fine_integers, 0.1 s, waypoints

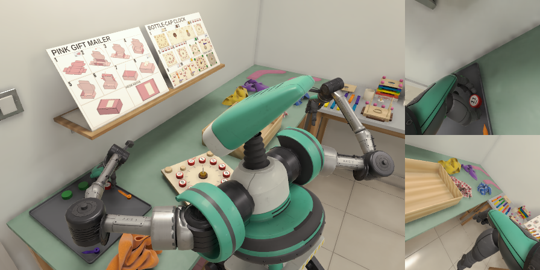R 223 -587 207, 1 2 -100, 65 -76 -1, 96, tips 15 -12 123, 21 106 124, 4 106 125, -13 107 122, -28 104 102. L 647 242 22, -1 -1 -100, -88 -47 1, 37, tips 14 -20 124, 23 -73 125, 6 -73 126, -10 -40 66, -21 -39 59. Base. Camera -239 528 824, 61 -57 -55, -68 -73 1
22340,-58732,20655,-29341,-10840,-244,9600,1498,-1204,12306,2110,10565,12424,396,10633,12532,-1254,10669,12162,-2814,10437,10222,64730,24187,2155,26870,-16048,-50,3728,1438,-2045,12419,2348,-7275,12523,582,-7270,12554,-962,-4022,6575,-2111,-3916,5944,0,0,0

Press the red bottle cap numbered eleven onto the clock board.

22325,-58728,20685,-29342,-10840,-246,9600,1492,-1200,12307,2113,10562,12425,393,10631,12533,-1256,10666,12164,-2816,10434,10224,64705,24159,2247,26833,-16265,-124,2747,1538,-2545,12419,2348,-6875,12523,582,-6770,12554,-1036,-3985,6561,-2084,-3913,5942,35,26,3
